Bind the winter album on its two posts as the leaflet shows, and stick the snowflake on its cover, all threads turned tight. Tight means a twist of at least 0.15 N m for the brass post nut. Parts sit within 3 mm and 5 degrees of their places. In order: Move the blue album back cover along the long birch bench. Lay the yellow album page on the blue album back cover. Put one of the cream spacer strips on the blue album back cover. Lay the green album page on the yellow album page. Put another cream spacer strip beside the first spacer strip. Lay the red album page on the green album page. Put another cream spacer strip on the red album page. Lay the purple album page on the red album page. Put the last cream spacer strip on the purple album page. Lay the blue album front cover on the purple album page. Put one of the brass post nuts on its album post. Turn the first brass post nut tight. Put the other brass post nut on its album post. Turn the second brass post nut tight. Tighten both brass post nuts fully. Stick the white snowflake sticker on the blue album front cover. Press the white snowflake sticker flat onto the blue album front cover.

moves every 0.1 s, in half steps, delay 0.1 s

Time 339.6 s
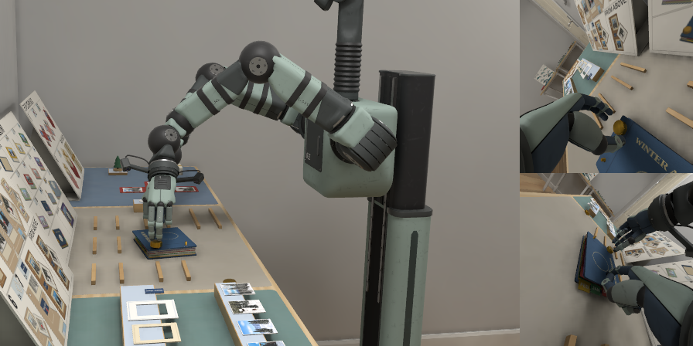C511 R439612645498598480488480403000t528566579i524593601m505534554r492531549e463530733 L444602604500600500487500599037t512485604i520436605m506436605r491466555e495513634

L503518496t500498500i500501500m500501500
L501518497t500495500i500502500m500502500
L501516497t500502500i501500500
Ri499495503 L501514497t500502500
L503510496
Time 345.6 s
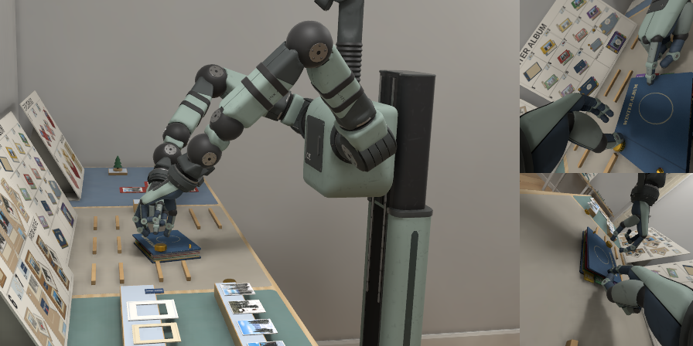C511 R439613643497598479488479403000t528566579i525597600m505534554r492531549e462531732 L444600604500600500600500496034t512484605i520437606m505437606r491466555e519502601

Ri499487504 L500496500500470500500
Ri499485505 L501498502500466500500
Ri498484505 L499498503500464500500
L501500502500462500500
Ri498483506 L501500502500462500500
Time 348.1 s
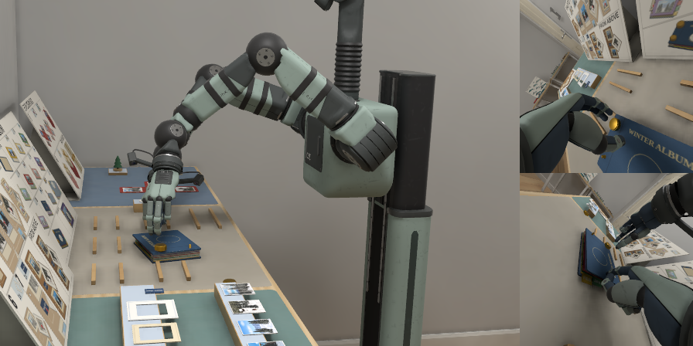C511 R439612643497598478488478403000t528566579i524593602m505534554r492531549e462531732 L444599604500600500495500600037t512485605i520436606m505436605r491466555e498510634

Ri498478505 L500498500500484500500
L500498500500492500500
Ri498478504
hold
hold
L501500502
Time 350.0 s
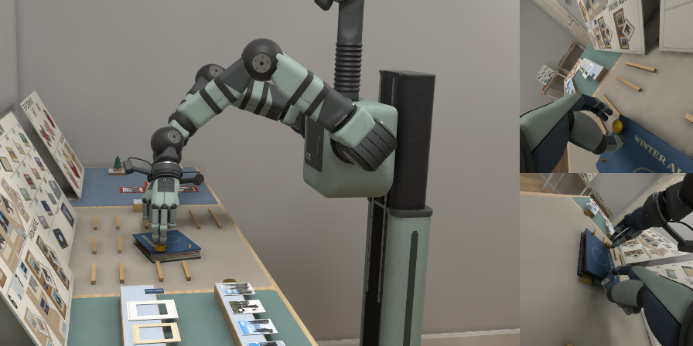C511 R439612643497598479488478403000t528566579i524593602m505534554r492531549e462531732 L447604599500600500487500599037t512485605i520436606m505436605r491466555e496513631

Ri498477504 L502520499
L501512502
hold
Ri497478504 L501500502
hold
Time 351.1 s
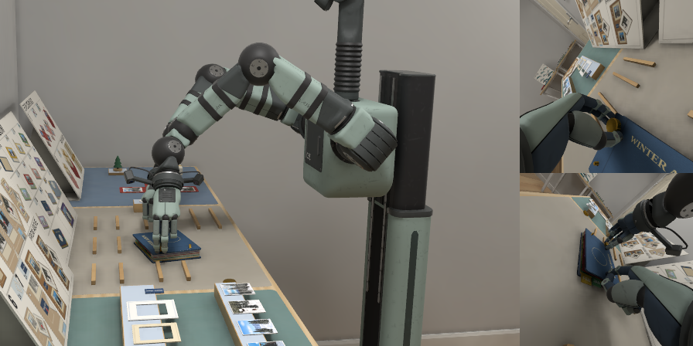C511 R439612643497598478488478403000t528566579i524592602m505534554r492531549e462531732 L447607598500600500487500599020t512479605i520446606m505446606r491466555e495514630

Ri497479504 Lt501488497i499505498m500504498r500500499
Lt502477493i499509497m500508496r500500497
R503520512 L500498500500504500500t503471490i498511496m500510495
L500498500500518500500i498512496
L502498499500532500500m500510495r500500498
L502498499500540500500r500500498
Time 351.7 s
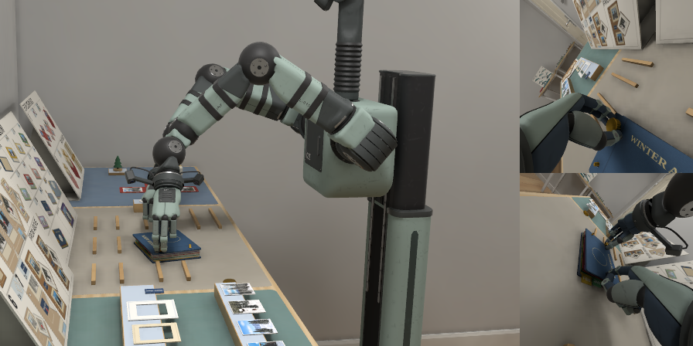C511 R439612643497598478488478403000t528566579i524592602m505534554r492531549e462530732 L447607598501600500495500600017t514477605i519447605m505448605r491466552e496512630

L499498498500542500500r500500498
L499498498501542502500
L500498500501542502500t496474489i499514495m499508496r500499498
Ri498480504 L500498500498532501500
L500498500498522501500
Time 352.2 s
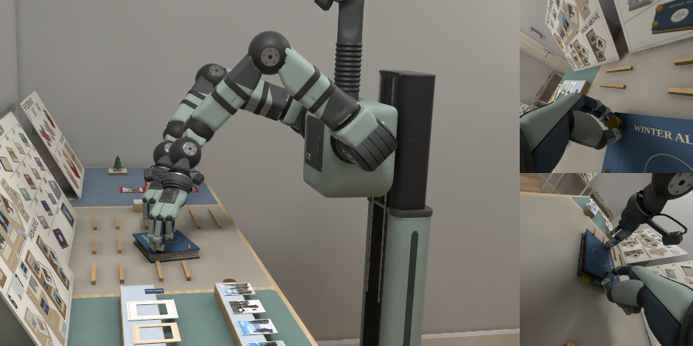C511 R439611643497598479488478403000t528566579i524591602m505534554r492531549e462530732 L447607598500600500532499595015t515476605i520445606m505450604r491465549e501507626

L500498500500516500500t497475490i497516494m500506497r500499498
R503520510 L500500500500498500500
Lm501504499
Ri498481504 L499500503t503477491i498518493m500503500
R503520510 Lt507485494i498518493m500505498
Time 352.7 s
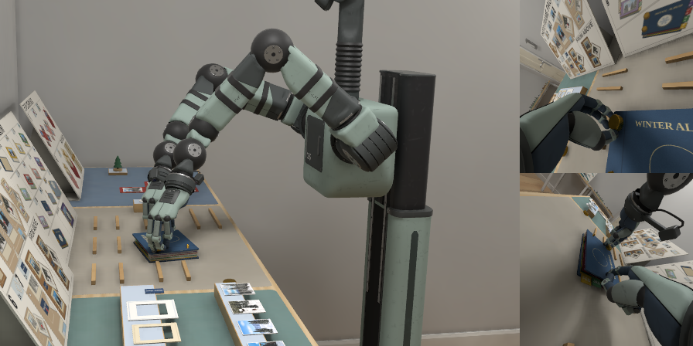C511 R439611643497598479488478403000t528566579i523591602m505534554r492531549e462530732 L447607598500600499535501594003t506466601i520446605m505455602r491464547e501507626

Ri499482504 Lt509486494i498515495
Lt507490496i498511497m500507497
Ri499484503 L501500502500500500500t507491497
Ri499485503 Lt507490496
Li497511496m499508497
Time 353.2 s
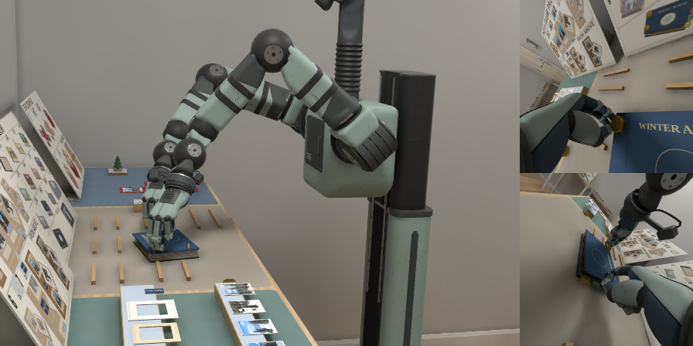C511 R438611643497598478488478403000t528566579i524590603m505534554r492531549e462530733 L448607597500600499535501594000t509461600i520452605m506453603r491464547e501507625

Ri499486503 Lt506489496i498511496
L499500507
R504520509 Lt505495498i499506498m500504498r500500501
R505518511i499487503 Lt504509502i500496500m500494500r500501504
Lt504521504i499488500m500486501r500502507
Ri500487503 Lt504524504i500486500m500486501r500500505
Ri500488503 Lt504527504r500501504
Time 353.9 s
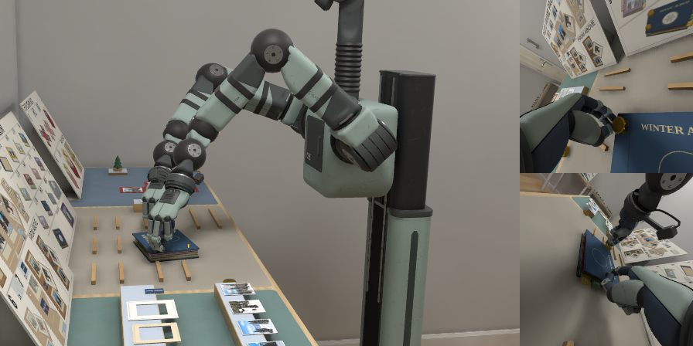C511 R438611644497598479488479403000t528566579i523590603m505534554r492531549e462530733 L448607596500600499535501594006t509464601i520446605m505444605r491466552e501506625

R503518507 L498502510t506527503r500501503
Lt508526502
R505518506i500491502 Lt509526502r500500501
R505518506 Lt510526502
R505516506i501494502 Lt511525501
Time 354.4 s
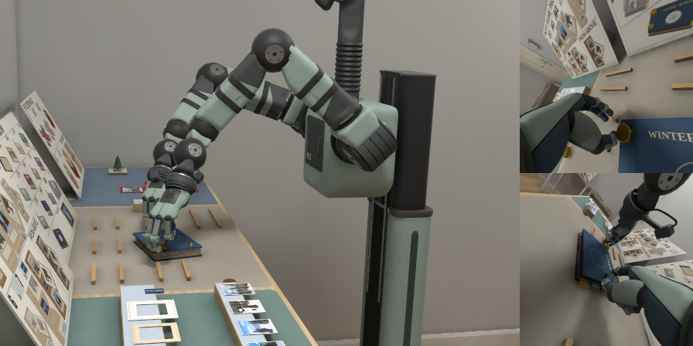C511 R438611644497598479488478403000t528566579i523586604m505534554r492531549e463530733 L448607596500600498535502594027t509478602i520438605m505438605r491466556e501506625

L495506518503480501500t512524501
R504516505i502499501 L495506522504454500500t513522500
R504516505 L495506522503438501500t513520500
R504514505i501500500 L495504513500434500500t511513499
Ri500501500 L500502504500454500500t498492501
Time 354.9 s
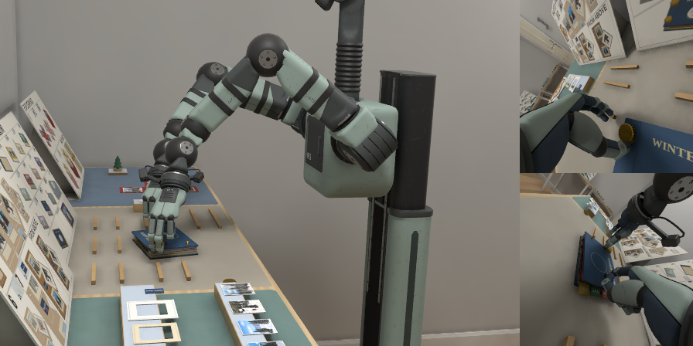C511 R438611645498598480488480403000t528566579i525588604m505534554r492531549e463529733 L447607599500600499503501600051t520501604i520438605m505438605r491466556e496512630

Ri499501499 Lt492483501
R504510500i499500500 L505500497500496500500t492483500
R504510500i499501500
R503510501
R503510501i500499500 L501500502t499498500
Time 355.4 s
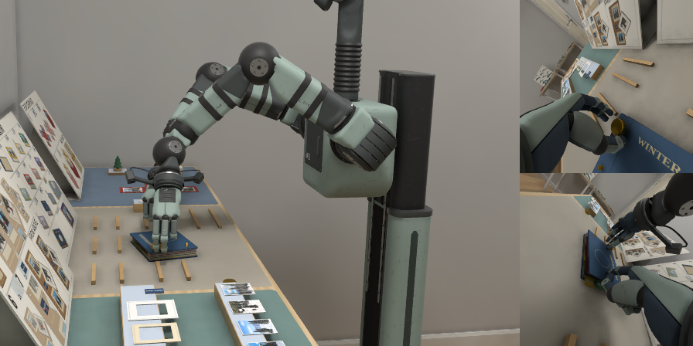C511 R439612645498598481488481403000t528566579i524594602m505534554r492531549e463529733 L447607598500600499488501599034t513485604i520438605m505438605r491466556e495514631

R503510501i500500499
R503510501i500497501
R503510501
Ri500496502 L496500500
R503510501i500495502 L490498498503500501500t500499500m500501500
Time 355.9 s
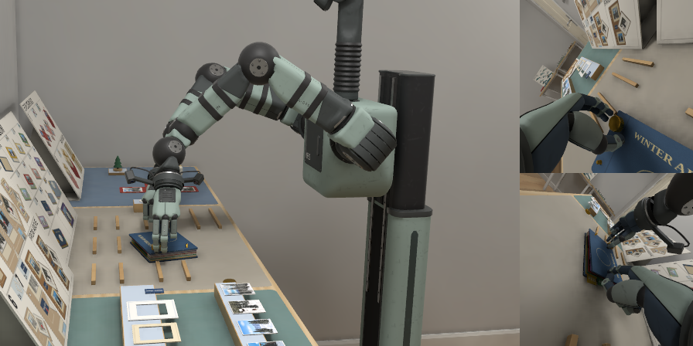C511 R439612645498598481488480403000t528566579i525597600m505534554r492531549e463530732 L447607599500600499489501599033t513484604i520438605m505438605r491466556e495514631

R503512501i499493503 Lt500496500i500504500m500505500
L499500498t500492500i500508500m500508500
Ri499494502 L500500500t500490500i500510500m500510500
R503512501 Lt500493500i500504500m500505500
Ri500494502 Lt500501500i499500500m500500499
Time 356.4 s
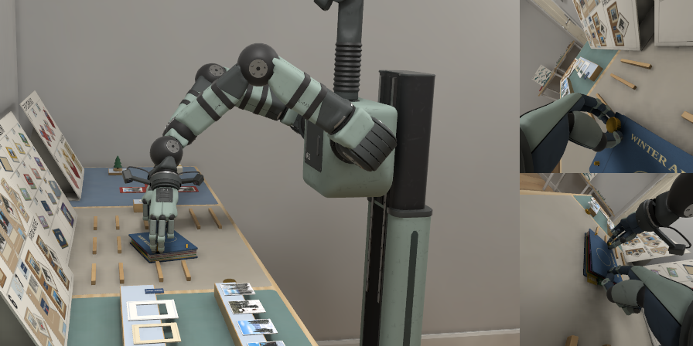C511 R439612644498598480488480403000t528566579i524597600m505534554r492531549e462530732 L446607599500600500488500599018t513476605i521446605m505446605r491466556e494514630

Ri499493503 Lt500492498i499505499m500505498r500500499
Ri499492503 Lt501482493i498510497m500510496r500500497
R504512503i500495502 L502500499500502500500t502475490i498514496m499513495
R504514503i499494503 L502500499500514500500
Ri499493503 L502500499500530500500t502477491r500500498
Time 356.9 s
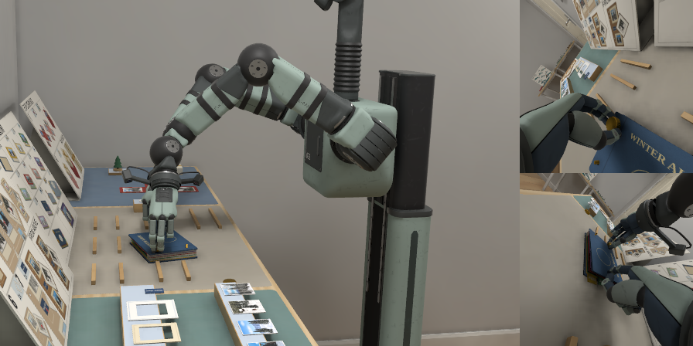C511 R438613644498598480488480403000t528566579i525597600m505534554r492531549e462530732 L446607599500600500490500600015t513474604i520446605m505448605r491466553e495514630

L502500499500540500500r500500498
Ri499490504 L502500499500544500500t500476490i498514495m500511495r500500498
Ri499489504 L500498500500544500500t499479491i498515495m500511495r500500498
L500498500500544500500t497479492r500500498
R504514503i499488505 L500498500501542502500t496480492i497516494r500499498
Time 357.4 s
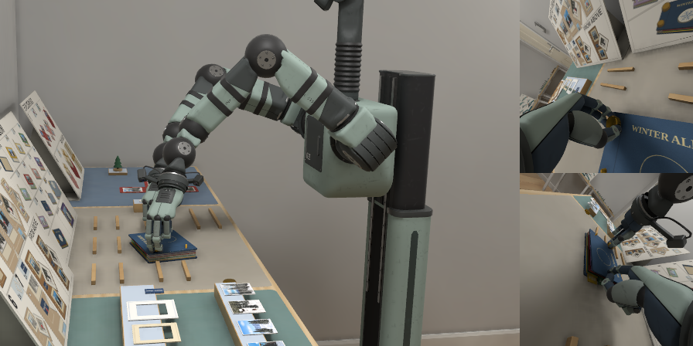C511 R438613644498598479488479403000t528566579i525597600m505534554r492531549e462531732 L446608598501600500526500597010t516471603i521446606m504451604r491466550e500508627

Ri499488505 L500498500501542502500i497517494m501509496r500499498
Ri499487505 L499498503500542500500t497480492i497515495m501507496r500499498
Ri499487505 L499498503498542501500t496481492
Ri499487504 L499498503500544500500t496482493i498516495m501506497r500499499
L500498504500544500500t501484494m501505497
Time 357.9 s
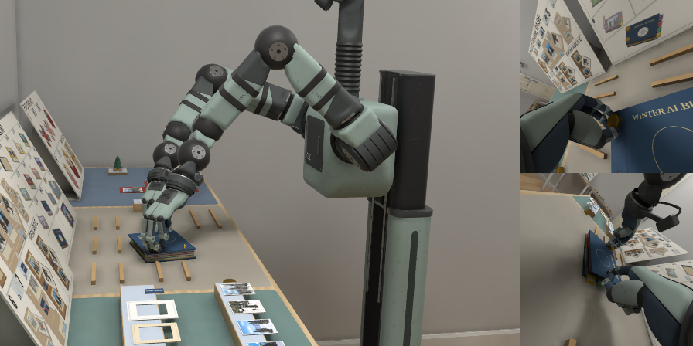C511 R438612644497598479488479403000t528566579i524595601m505534554r492531549e462531732 L446607598500600499560500580010t510470603i520442606m504453604r491465547e505504621

R505518506 L499498507500544500500t505488496i497519494
R503518507i499487503 L499498507502544499500t506488496i497515496
R503516507 L500500509502544499500t506491497
L498498510502544499500t506491497i499514496m499500500
Ri500488503 L499500507500542500500t504492497
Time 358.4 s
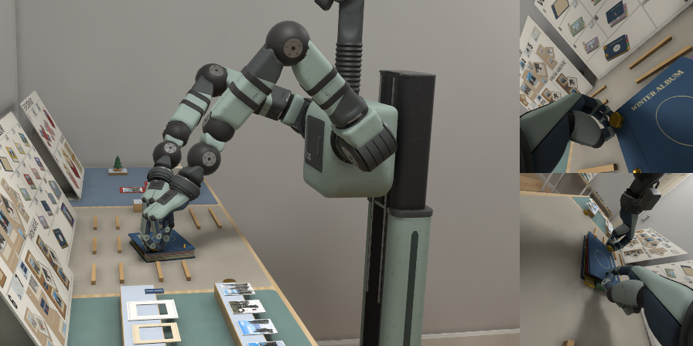C511 R438611644497598479488478403000t528566579i523590602m505534554r492531549e462530733 L446607598500600499586500552004t509466602i520442606m505456602r491464547e510502612

R504518509i500490503 L499500507501544502500t503493497i499513496m500499500
R504518509 L500500509502544499500
R506516508i500491503 L501500511502544499500t504493498
R505516506 L501498511502544499500t504491496i499512496m500502499
L501498511502544499500t505487495i498513496m500504499
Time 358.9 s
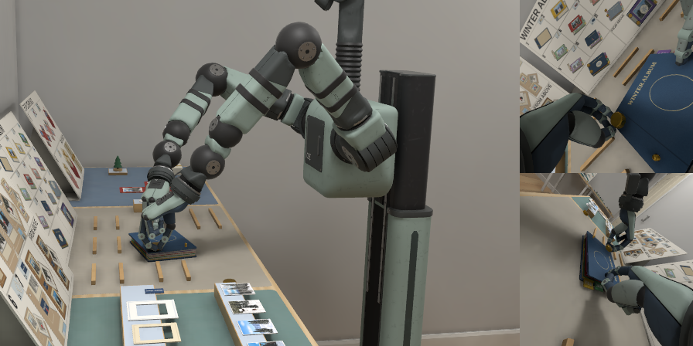C511 R438611644497598479488479403000t528566579i524588603m505534554r492531549e463530733 L446608597500600499599500517002t510466602i520446605m505455602r491464547e515504602

R505516506i500494502 L500498509502546499500
L502498508502546499500i499509498m499504499
R503514505 L504500503502544499500t502494498i500505499
Ri499494502 L504500503500540500500t502499500i500504499m500502500
Ri499495501 L504502503500526500500t501503502i500502500m500500501
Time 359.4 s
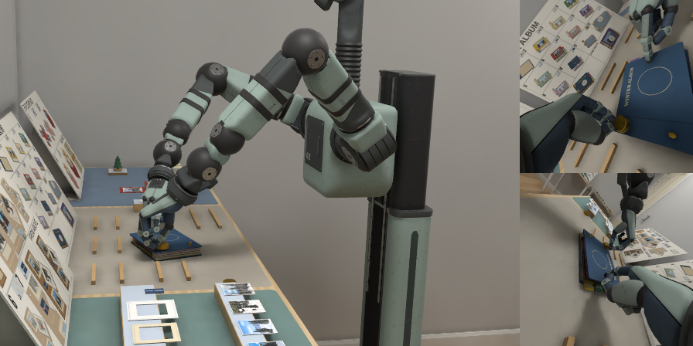C511 R439611644498598479488479403000t528566579i525589603m505534554r492531549e463529733 L445607598500600500597500477000t513459600i519455604m504456603r491464547e517507595

Lt500505503i500500501
L505502502501502497500t499506503i501499501m500500501
Ri498497501 Lr500500501
R503512505i498498501 L504502500t500506502r500501503
L504502500501502497500t500507502
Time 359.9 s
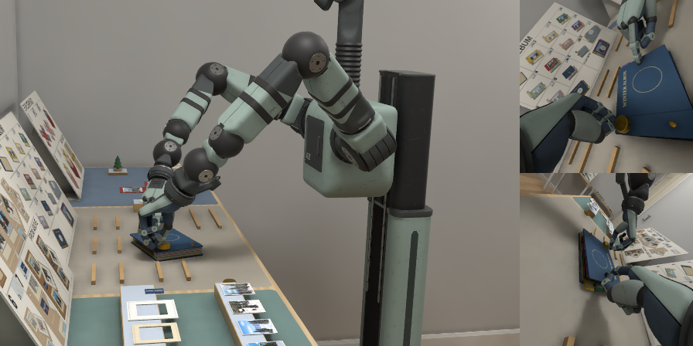C511 R439611645498598480488480403000t528566579i525590603m505534554r492531549e463529733 L445607599499600500595501469000t513461601i520454605m505455605r491464548e517508595

R502512504i499498501 L504504500499516498500r500501503
Ri499498501 L504504500499530498500t500508502i500497500m500495500r500501503
L504504500499538498500t500507502
L502502499500542500500r500500502
R501512502i499498501 L502500499500542500500t501500501i500502501m500503501
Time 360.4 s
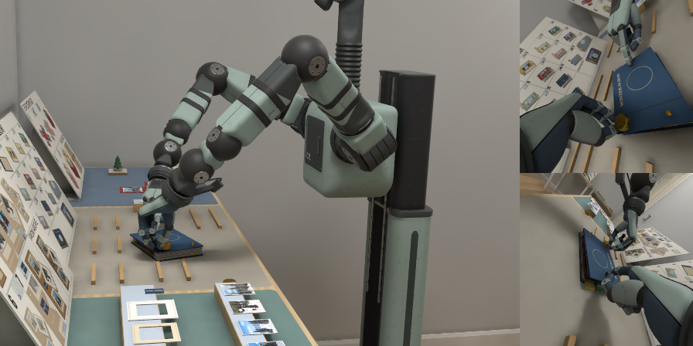C511 R439611645498598480488480403000t528566579i524592602m505534554r492531549e463529733 L446607599500600500586500449005t512469604i520451605m505451604r491466552e516511593

L502500499500542500500t500501500i500499500m500499500r500500501
Ri499498501 L502500499499542498500t500499500i500503499m500503500r500500501
R504512503 L502502499499542498500i500503499
Ri500497501 L503500501500542500500t500502500i500499500m500498500r500500502
Ri500499500 L503498501500540500500
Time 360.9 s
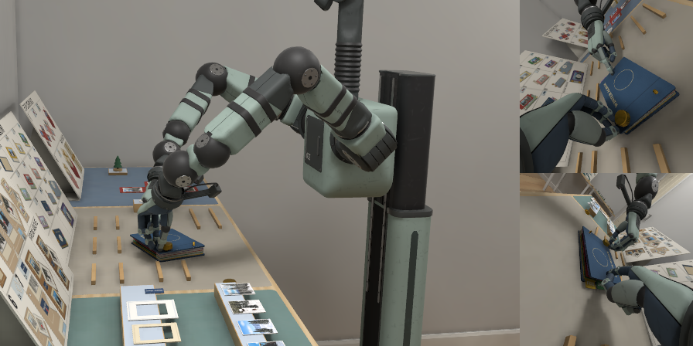C511 R439612644498598480488480403000t528566579i524595601m505534554r492531549e463530732 L445607598500600500560500420003t512469604i520453605m505454605r491466554e511517591

R504510503i500496501 L503498501500528500500
Ri500497501
R502510504i500495502
R502510504
R501510502
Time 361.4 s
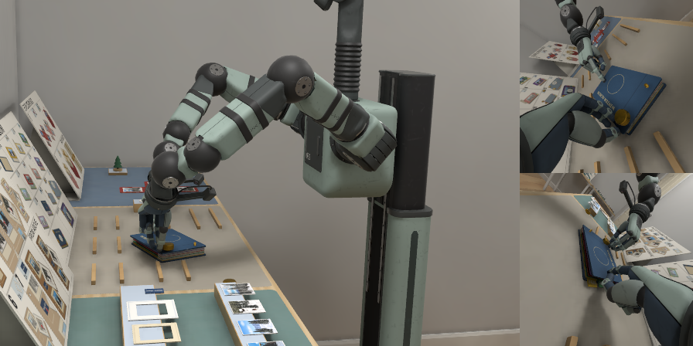C511 R439612644498598481488480403000t528566579i524596600m505534554r492531549e463530732 L446607598500600500547500411008t512471604i520450605m505450605r491466555e510519591

R503512501
hold
Ri499493503
Ri500494502 Lt500501500i500499500m500499500
L501490502t500505500i500495500m500495500
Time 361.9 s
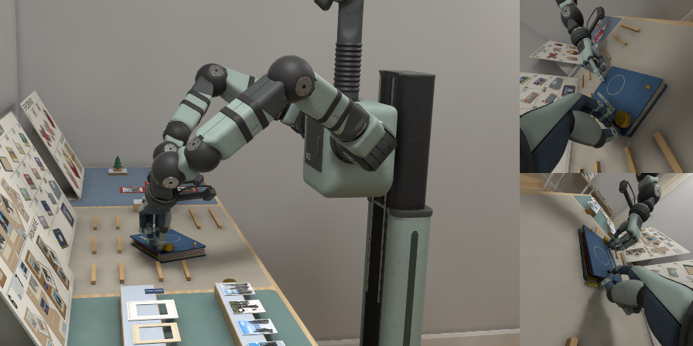C511 R439613644498598480488480403000t528566579i524597600m505534554r492531549e462530732 L446607598500600500547500412008t512471604i520450605m505450605r491466555e510519590

R503512505i500493503 L501478502t500508500i500492500m500492500
L503468501500498500500t500511500i500490500m500490500
L503462501500496500500t500510500i500490500m500490500
R504512503i499491504 L503470501500488500500
R504514503i499490504 L500484500500480500500
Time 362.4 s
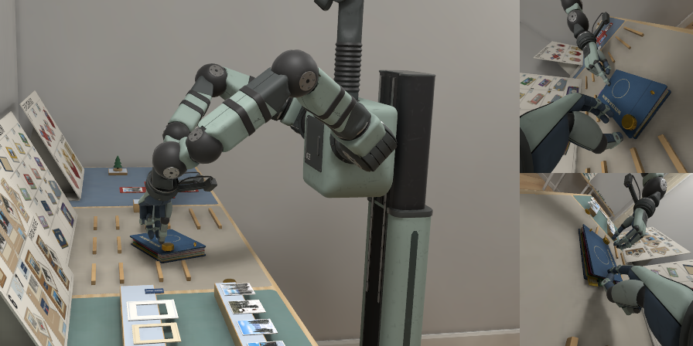C511 R439613644498598480488480403000t528566579i525598599m505534554r492531549e462530732 L446601598500600500549500413032t512483604i520438605m505438605r491466555e513514591

Ri499490504 L501496502500472500500
Ri499489504 L501500502500466500500
Ri499488504 L501498502500462500500
Ri499487504 L500498500500462500500
Ri499487504 L500500500500462500500
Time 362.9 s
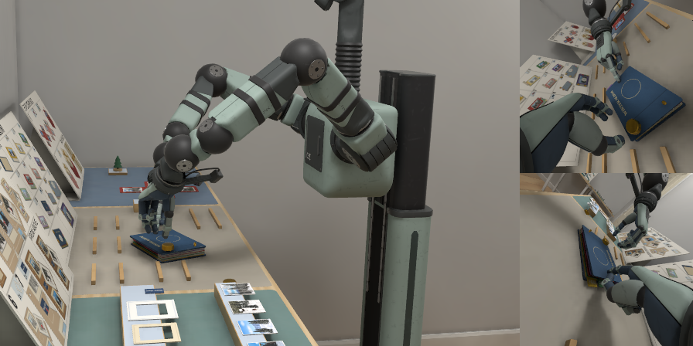C511 R439612644497598479488479403000t528566579i525596600m505534554r492531549e462531732 L446600598500600500572500430036t512485604i520436605m505436605r491466555e517509593

L499500503500462500500
L499498503500462500500
Ri499487504 L501498502500462500500
Ri498485505 L501500502500462500500
Ri498484505 L501500502500462500500
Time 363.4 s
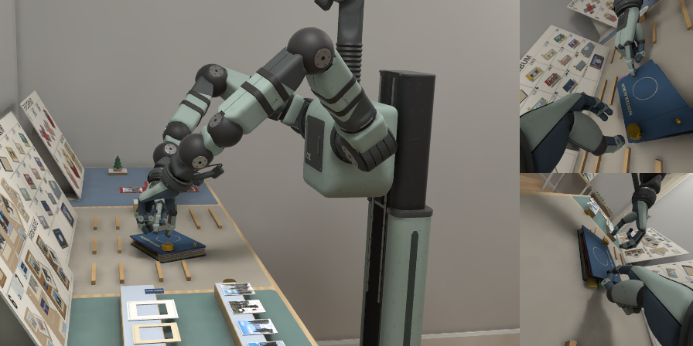C511 R439612644498598479488479403000t528566579i525596600m505534554r492531549e462531732 L446600598500600500591500459036t512485604i520436605m505436605r491466555e520504596

L500498500500462500500
Ri499487505 L500498500500462500500
Ri499487504 L501500502500462500500
Ri499486504 L499500503500464500500
R503516505i499486504 L498498501500464500500
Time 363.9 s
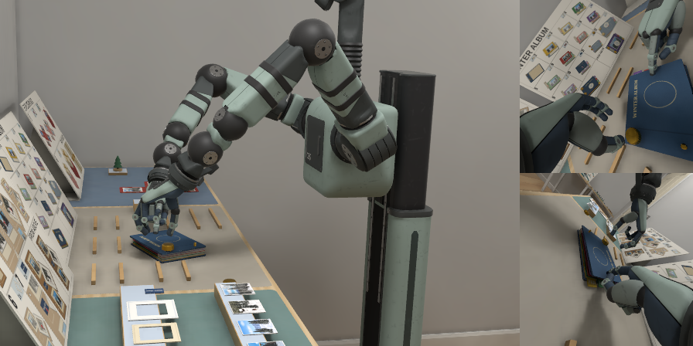C511 R439612644497598479488479403000t528566579i524594601m505534554r492531549e462531732 L446600599500600500600500493036t512485604i520436605m505436605r491466555e519500602

Ri499486504 L500500500500462500500
L501500502500462500500
L501500502500462500500
R503518507i499489503 L501498502500462500500
R503516507 L501500502500462500500
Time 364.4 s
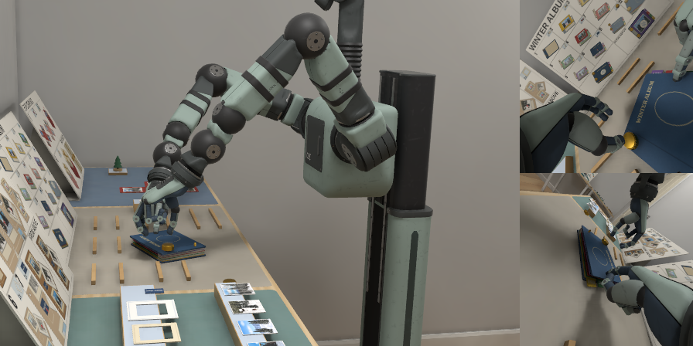C511 R438612644497598479488479403000t528566579i524592602m505534554r492531549e462530732 L445599599500600500596500527036t512485604i520436605m505436605r491466555e517498610

L501500502500462500500
Ri498488503 L500500500500462500500
L500500500500462500500
L500500500500462500500
L501498502500462500500
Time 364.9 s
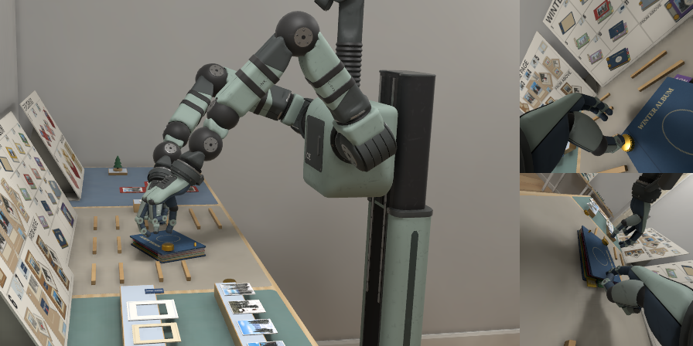C511 R439612644498598479488479403000t528566579i524592602m505534554r492531549e462530732 L445600599500600500581500558036t512485604i520436605m505436605r491466555e512498620

L501498502500462500500
Ri499488504 L501500502500462500500
L500500500499462498500
L500500500501462497500
L500500500502462499500
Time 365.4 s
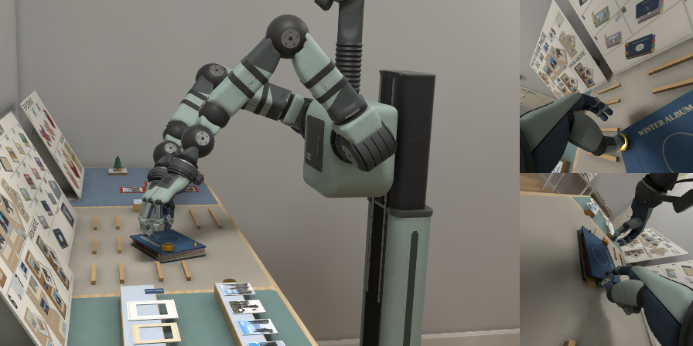C511 R439612644497598479488479403000t528566579i524593602m505534554r492531549e462530732 L445599599500600500557500582036t512485604i520436605m505436605r491466555e507500628

L500500500500462500500
R503516507 L500500500500462500500
L501500502500462500500
L502500499500462500500
L502500499500462500500
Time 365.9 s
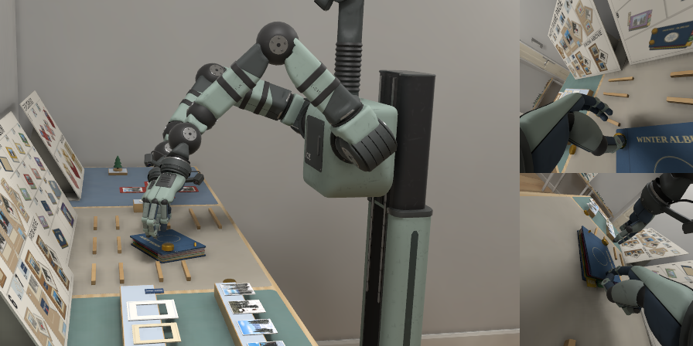C511 R439612644498598479488479403000t528566579i524593602m505534554r492531549e462530732 L445599599500600500525500597036t512485604i520436605m505436605r491466555e502504632

L502500499500462500500
L500500500500466500500
Ri499487503 L500500500500470500500
L502500499500476500500
L502500499500482500500
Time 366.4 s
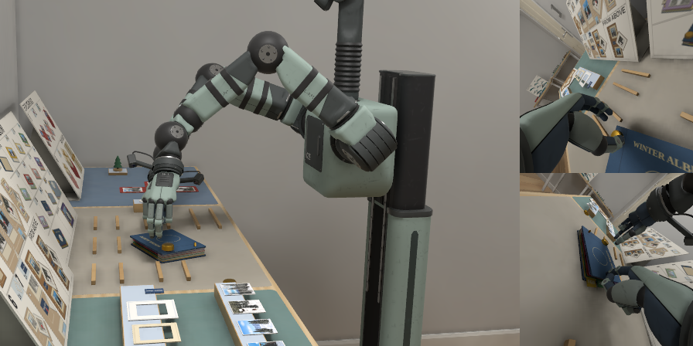C511 R439612644498598479488479403000t528566579i524593602m505534554r492531549e462530732 L445599599500600500494500600036t512485604i520436605m505436605r491466555e498509635

Ri498487504 L502500499499490498500
hold
L500498500500500500500
Ri498486504
L502500499
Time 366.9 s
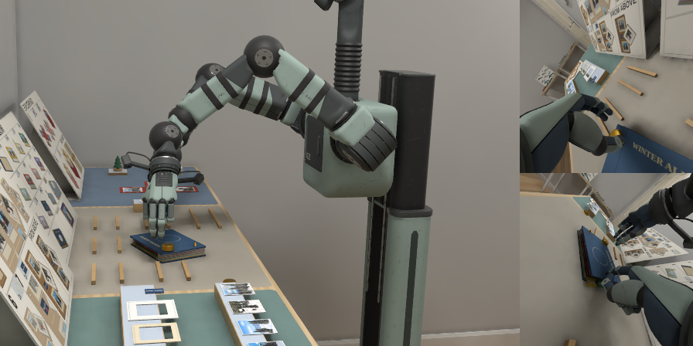C511 R439612644498598479488479403000t528566579i524593602m505534554r492531549e463530732 L445599599500600500487500599036t512485604i520436605m505436605r491466555e497510635

Ri499486504
L503502501
L512508501
L521516501
L524522500502500499500
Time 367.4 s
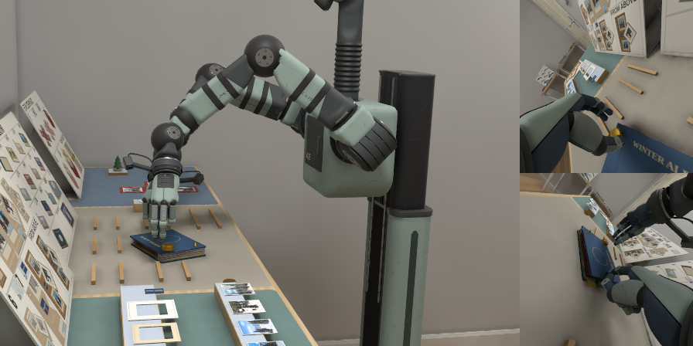C511 R439612644498598479488479403000t528566579i524593602m505534554r492531549e463530732 L447601599500600500488500599036t512485604i520436605m505436605r491466555e498510634

L522528500
L515530499
L506526499
L502516499
hold
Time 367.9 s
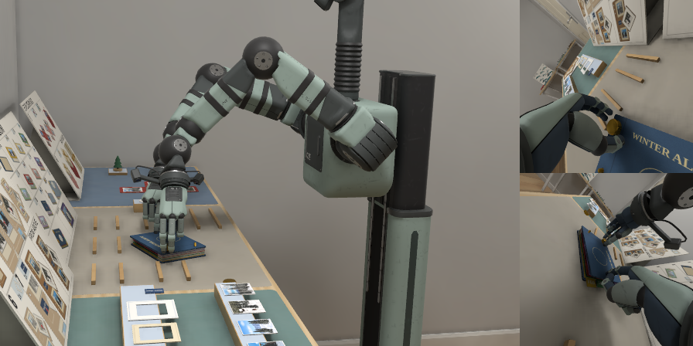C511 R439612644498598479488479403000t528566579i524592602m505534554r492531549e463530732 L450607599500600500488500599036t512485604i520436605m505436605r491466555e496511632

hold
Ri498486503
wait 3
Ri498485504
hold
hold
Lt500498500i500502500m500501500
Lt500495500i500505500m500505500
Lt500491500i500509500m500508500
Lt500489500i500510500m500510500
Lt500497500i500503500m500503500
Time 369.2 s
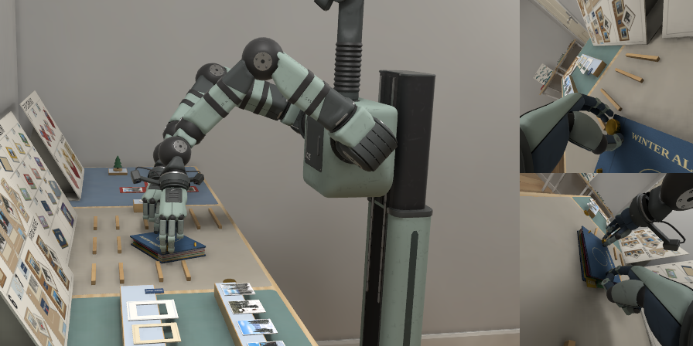C511 R439612644498598479488479403000t528566579i524592602m505534554r492531549e462530732 L450607599500600500488500599025t512480604i520443605m505442605r491466555e496511632

Lt501496499i499500499m500499499r500500499
L501500497t502487496i499503498m500502498r500500497
Lt503478492i499508497m500507496
L501500497500504500500
L503498496498518501500t502477492i499510497m500509497r500500498
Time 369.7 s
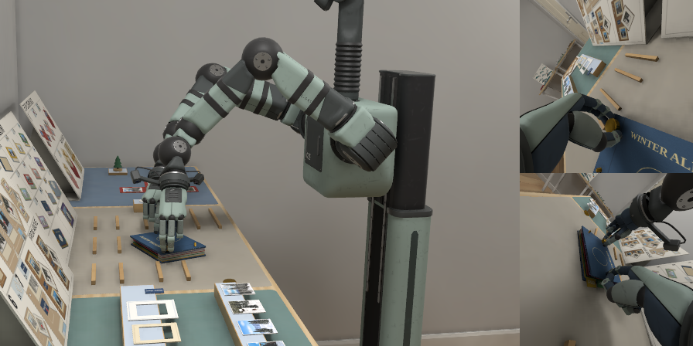C511 R439612644498598479488479403000t528566579i524592602m505534554r492531549e463530732 L450608599500600501488499599018t513476604i520446604m505445603r491466553e496511632

Ri498485505 L503498496498532501500r500500498
L502498495500540500500t501478492r500500498
L502498495500544500500r500500498
Ri499487504 L500498496500544500500t498478491r500499498
Ri499486504 L501498497498540501500
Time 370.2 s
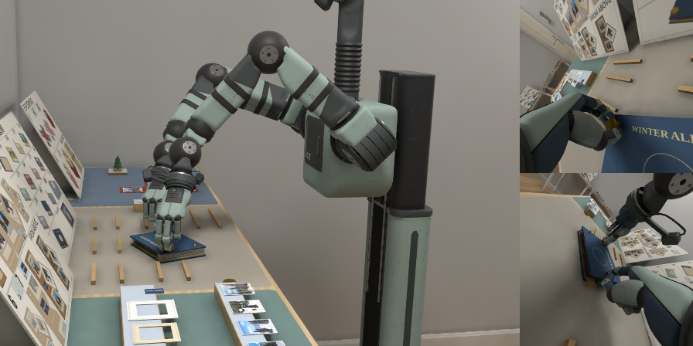C511 R439611644498598479488479403000t528566579i524592603m505534554r492531549e463530732 L451607599501600500519500598017t517476604i520447604m505447603r491466550e501506630

L501498497499530503500
L501498497501520502500t495479492i498511497m500507498r500499498
L499498498500516500500
L500500500500500500500
Lt493479492i499512496
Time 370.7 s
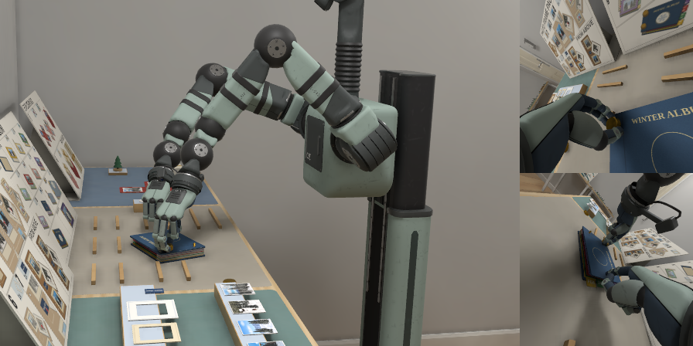C511 R439611644497598479488479403000t528566579i524592603m505534554r492531549e463530732 L451607599500600500539500592016t518475604i519445605m505448604r491464547e503504629

Ri498486503
hold
L502500499
Ri498486503 Lt493478491m500507497
Lt495469485i498517493m500511494
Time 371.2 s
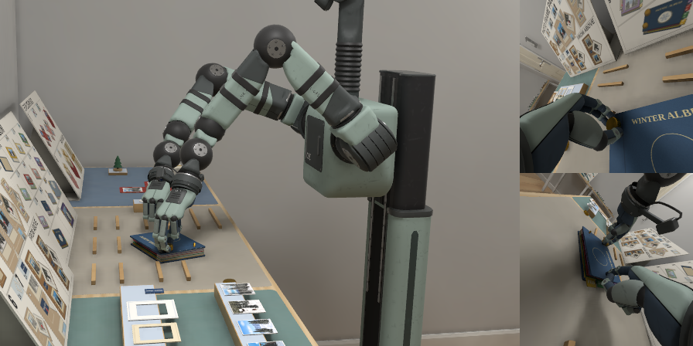C511 R439612644498598479488479403000t528566579i524592602m505534554r492531549e463530732 L451607599500600500536500593016t516475604i520446605m505447604r491464547e503504629

Lt496468484i498518493m500512494
L502500499500504500500t497465482i497520492m500515493
L502500499500508500500
L502500499500510500500
L502500499500512500500
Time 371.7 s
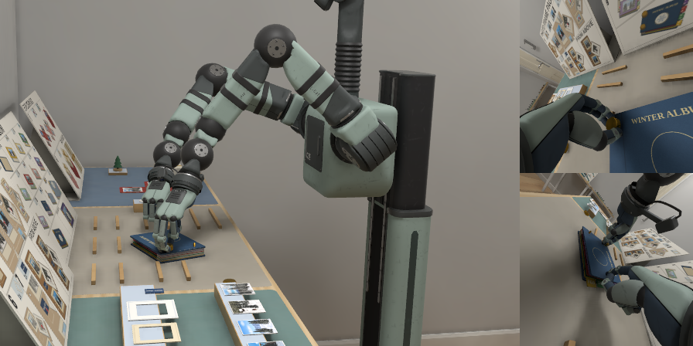C511 R439612644498598479488479403000t528566579i524592602m505534554r492531549e462530732 L451607599500600500539500592016t515475604i518446605m505448604r491464547e503504628

Lt496465482m500514493
L502500499500504500500
hold
hold
L502500499500508500500
L502500499500512500500t495465482
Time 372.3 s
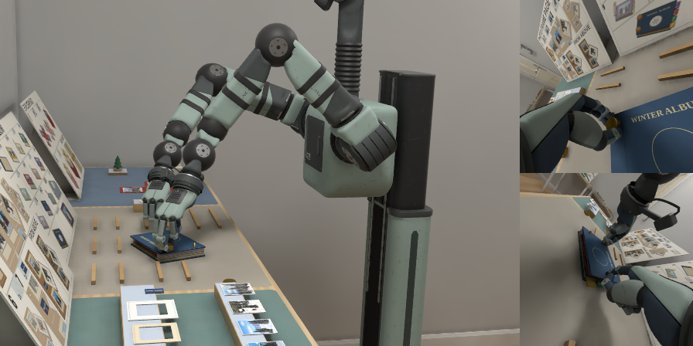C511 R439612644498598479488479403000t528566579i524592602m505534554r492531549e462530732 L451607599500600500543500590016t515475604i518446605m505448604r491464547e504503628

L502500499500514500500
L502500499500514500500
L502500499500510500500
Lt494465482
hold
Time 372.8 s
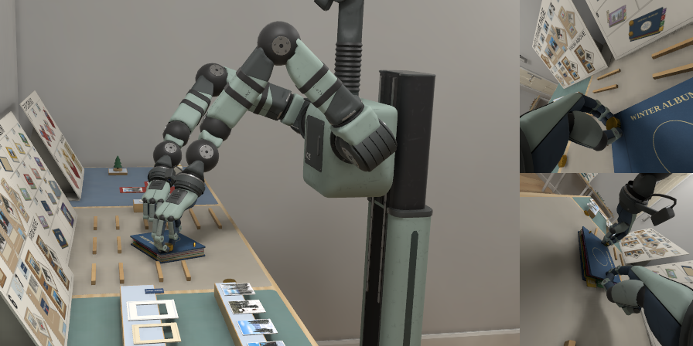C511 R439612644498598479488479403000t528566579i524592602m505534554r492531549e462530732 L451607599500600500551500586016t515475604i518446605m505448604r491464547e505503626

hold
Ri498486504 Lt496481494i500511497m500508497
L502500499t501500500i500500501m500501500
Lt501500500i500499500m500499500
Lt500500499
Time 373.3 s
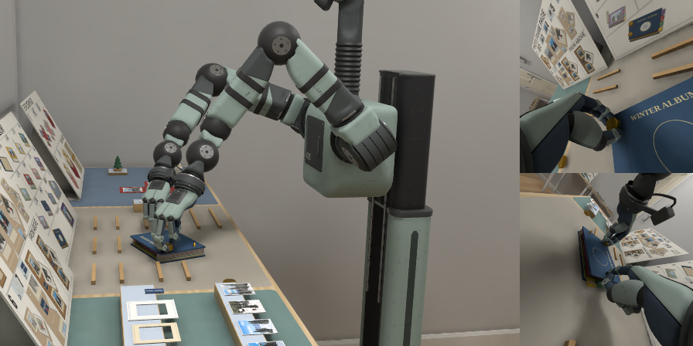C511 R439612644498598479488479403000t528566579i524592602m505534554r492531549e462530732 L451607599500600500552500586019t516477604i519445606m505447604r491464547e505503626

Lt499500499i499499499
Lm500499500
Ri498487504 Lt499504500i499495500m500495500
Lt498509500i501490500m500489500r500501504
Lt497509501m500490501
Lt498505501i502496501m500494501r500501504
